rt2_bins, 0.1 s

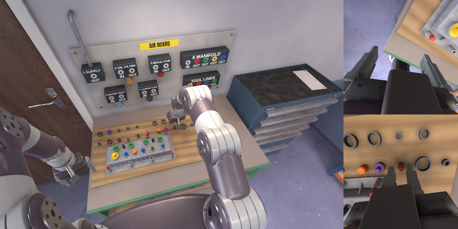R 596 -171 65, 20 2 -98, 12 -99 0, 25. L 347 298 167, 0 0 -100, 36 -93 0, 94. Base. Camera 18 -17 854, 63 -15 -76, -23 -97 0

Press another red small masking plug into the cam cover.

0 128 128 125 128 128 128 186 128 128 128 128 128 128 1 128 128 128
